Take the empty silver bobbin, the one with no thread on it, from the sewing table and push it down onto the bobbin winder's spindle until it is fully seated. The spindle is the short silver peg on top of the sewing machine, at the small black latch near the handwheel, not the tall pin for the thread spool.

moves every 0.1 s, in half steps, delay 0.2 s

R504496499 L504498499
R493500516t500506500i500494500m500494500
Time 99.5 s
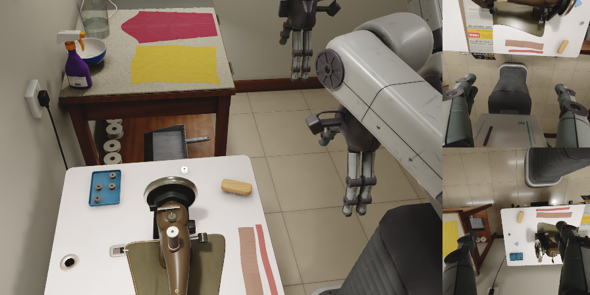C547 R547621442500600500513500401126t500425646i512574647m488574647e626581491 L555620354500600500487500599126t500575645i512426647m488426647e593577269

R479506545t500512500i500489500m500489500
R470514566t500511500i500489500m500489500
R469520568t500509499i500490499m500490499
R479516549t500507500i500489500m500489500
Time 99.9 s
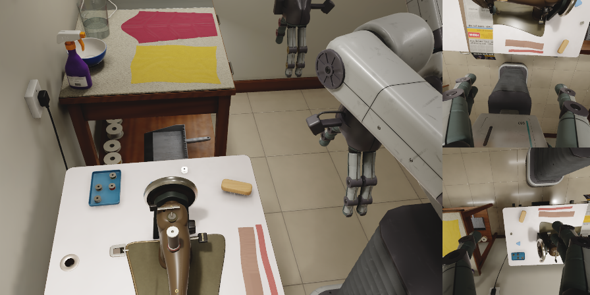C547 R544623448500600500513500401114t500434646i512565647m488565647e626583491 L556620354500600500487500599126t500575645i512426647m488426647e593577269

R493504520t500506500i500489500m500489500
Rt500506500i500488500m500488500 L504496494
Rt500506500i500489500m500489500
Rt500507500i500489500m500489500
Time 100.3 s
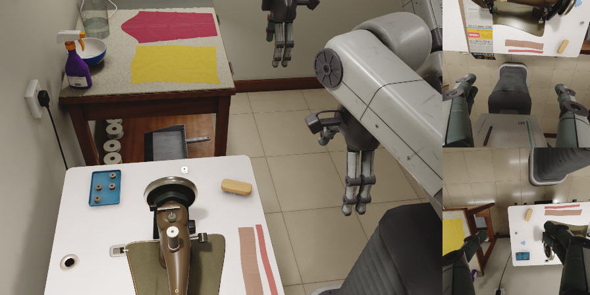C547 R540626457500600499513499401092t500443646i512552647m488552647e625586494 L555620355500600500487500599126t500575645i512426647m488426647e593577269

Rt500508500i500488500m500488500 L502498499
Rt500509500i500488500m500488500
R504496499t500509500i500488500m500488500
Rt500509500i500495500m500495500
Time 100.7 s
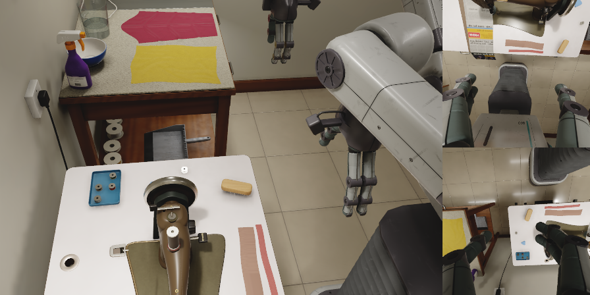C547 R540625457500600500513500401070t500451646i512538647m488538647e625586494 L555620354500600500487500599126t500575645i512426647m488426647e593577269

R505494496t500509500i500495500m500495500
Rt500512500
Rt500503499i500496499m500496499
Rt500501500i500499500m500499500
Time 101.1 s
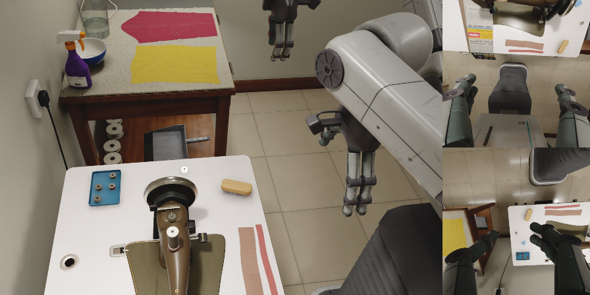C547 R540625457500600500513500401050t500463646i512530647m488530647e625586493 L555620354500600500487500599126t500575645i512426647m488426647e593577269

R502498499t500504500
R500500506498500501500t500510498i500495499m500495499
R497504519496500501500t500502500i500500499m500500499
R492510533493500505500t500501500i500501500m500501500
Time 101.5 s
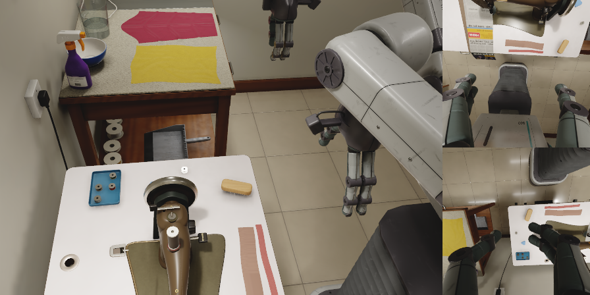C547 R540625457500600500513500401043t500468646i512528647m488528647e625586493 L555620354500600500487500599126t500575645i512426647m488426647e593577269

R488520550490500506500
R484530562488500507500e508544525
R481542570486498508500e505548524
R476556574486496508500
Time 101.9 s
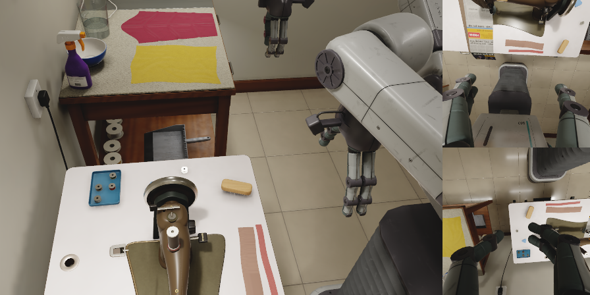C547 R537629465497600493514494401040t500471645i512528646m488528646e626592497 L555620354500600500487500599126t500575645i512426647m488426647e593577269

R472574576483494507500
R468592571483492507500e486584525
R463608558485488506500e476594520
R459624542487482505500e465600514
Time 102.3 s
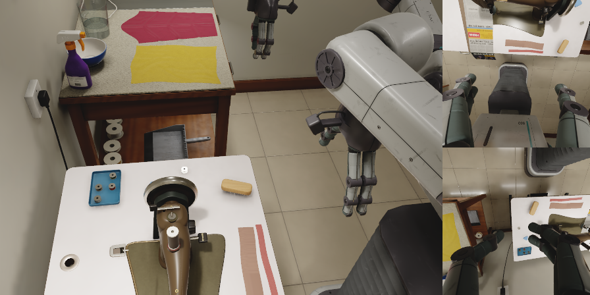C547 R531643481492598481517483403040t500471645i512528647m488528647e627605503 L556620354500600500487500599126t500575645i512426647m488426647e593577269

R454634520490478506500e453596506
R450642499493472505500
R443644476495466504500e428594486
R439638455500462504500e423586475
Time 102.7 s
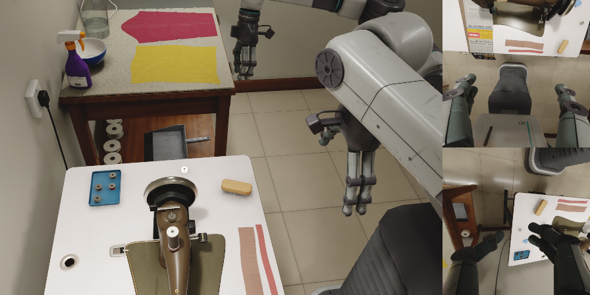C547 R521670489492595470531474409040t500471645i512528647m488528647e621624506 L555620354500600500487500599126t500575645i512426647m488426647e593577269

R432628437503456507500e410570465
R435620425507454506500e409558457
R436598420511452506500e411544450
R440580421516452507500e411530445
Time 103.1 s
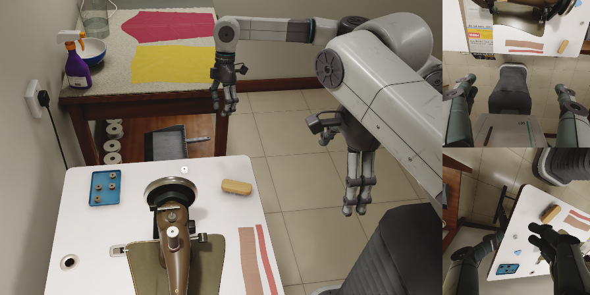C547 R508699479498595468557475422040t500471645i512528647m488528647e606641502 L555620354500600500487500599126t500575645i512426647m488426647e593577269

R442562424518452508500e417516443
R445546432521454509500e420506441
R450532440521458509500e430498444
R454518450520462507500e437492445
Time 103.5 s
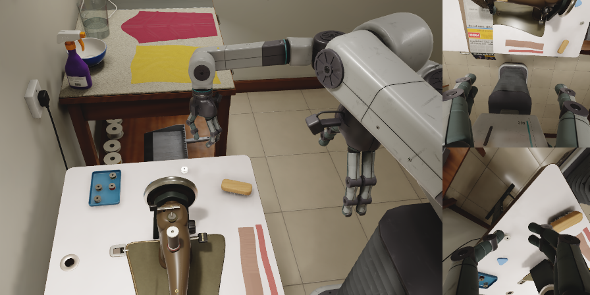C547 R495715463503598479582485444040t500471645i512528647m488528647e588648491 L555620354500600500487500599126t500575645i512426647m488426647e593577269

R461508462518468508500e449490454
R467500470516472507500e458490459
R474496478513478506500e467490466
R483494485510486504500e477494475
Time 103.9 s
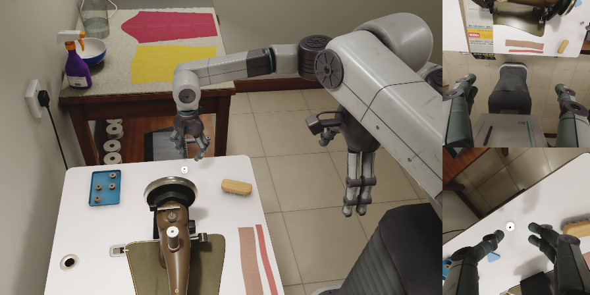C547 R485720454502600494594496467040t500471645i512528647m488528647e575646481 L555620354500600500487500599126t500575645i512426647m488426647e593577269

R491496493508492503500e484496483
R499496496
R503496497500500500500
hold
